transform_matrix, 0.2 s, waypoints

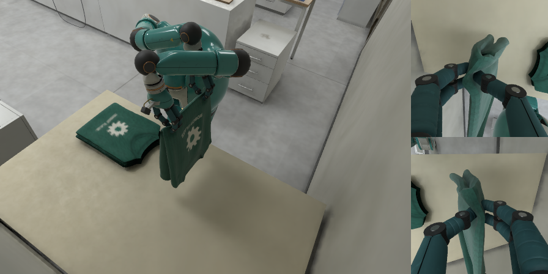R 286 295 422, -2 30 -95, -10 95 30, 3, tips 0 -10 145, 12 10 146, -12 10 147. L 489 302 417, -3 30 -95, 10 -95 -30, 2, tips 0 -2 142, 12 -20 146, -12 -21 145. Base. Camera 940 721 1098, -55 -33 -76, -60 80 9
right matrix: -0.994 -0.104 -0.018 0.286 -0.104 0.949 0.297 0.295 -0.014 0.297 -0.955 0.422; gripper: 0.003; thumb: 0.000 -0.010 0.145; index: 0.012 0.010 0.146; middle: -0.012 0.010 0.147
left matrix: 0.995 0.096 -0.033 0.489 0.102 -0.950 0.296 0.302 -0.003 -0.298 -0.955 0.417; gripper: 0.002; thumb: 0.000 -0.002 0.142; index: 0.012 -0.020 0.146; middle: -0.012 -0.021 0.145
base: 0.000 0.000 0.000

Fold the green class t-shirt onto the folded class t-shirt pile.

right matrix: -0.994 -0.104 -0.018 0.286 -0.105 0.949 0.297 0.295 -0.014 0.298 -0.955 0.422; gripper: 0.000; thumb: 0.000 0.021 0.125; index: 0.012 -0.016 0.133; middle: -0.012 -0.016 0.133
left gripper: 0.000; thumb: 0.000 -0.026 0.124; index: 0.012 0.004 0.136; middle: -0.012 0.001 0.137
base: 0.003 -0.033 0.000
